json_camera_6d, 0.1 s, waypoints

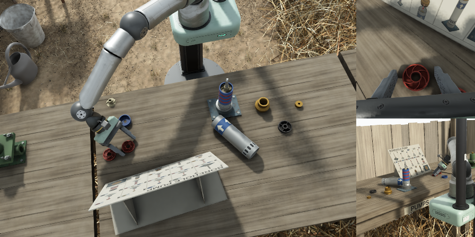R -204 107 1204, 67 60 43, -48 80 -36, 70. Base. Camera 1124, -8 -45 -89
{"arm": {"position": [-0.204, 0.107, 1.204], "rotation": [0.563, -0.034, -0.826, -0.479, 0.801, -0.359], "gripper": 0.070}, "base": [0.000, 0.000, 0.000]}

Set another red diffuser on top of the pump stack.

{"arm": {"position": [-0.204, 0.106, 1.203], "rotation": [0.563, -0.033, -0.826, -0.479, 0.801, -0.359], "gripper": 0.034}, "base": [0.000, 0.000, 0.000]}
